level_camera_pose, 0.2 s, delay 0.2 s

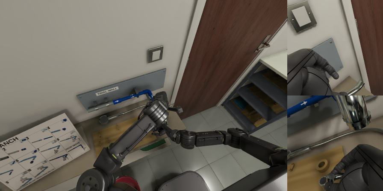R 44 753 279, -87 48 -13, -5 17 98, 4, tips 13 29 104, 13 53 105, 5 38 53, -9 36 47, -18 35 43. L 103 543 351, 38 90 21, 10 18 -98, 15, tips 12 -20 105, 13 -59 105, 5 -36 62, -8 -33 55, -18 -33 50. Base. Camera 826, -2 81 59, 100 2 0
R511688320413548487495517598004t500500500i500500500m500500500r500500500l500500500 L526636338538590521510518402015t500500500i500500500m500500500r500500500l500500500 B500500500

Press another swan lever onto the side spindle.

R527678331401503486488536593000t502519492i503481492r500501500
